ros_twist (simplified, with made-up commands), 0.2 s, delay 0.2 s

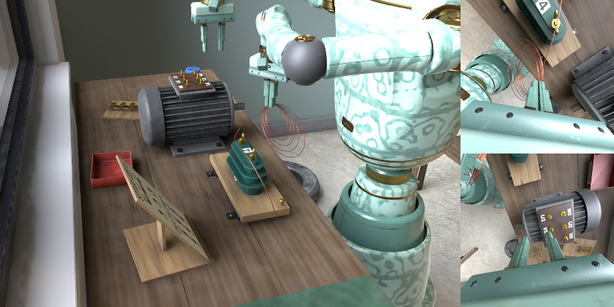R 447 -279 301, 0 0 -100, 100 -1 0, 34. L 338 -98 195, 0 0 -100, 62 -78 0, 1. Base. Camera 788 1015 716, -25 -83 -49, -96 29 0

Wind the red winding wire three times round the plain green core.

right_twist: {linear: {x: 0.000, y: 0.000, z: 0.000}, angular: {x: 0.00, y: 0.00, z: 0.00}}
right_gripper: {position: 0.034}
left_twist: {linear: {x: -0.032, y: 0.115, z: -0.007}, angular: {x: -0.01, y: -0.03, z: -0.65}}
left_gripper: {position: 0.000}
cmd_vel: {linear: {x: 0.000, y: 0.000}, angular: {z: 0.00}}
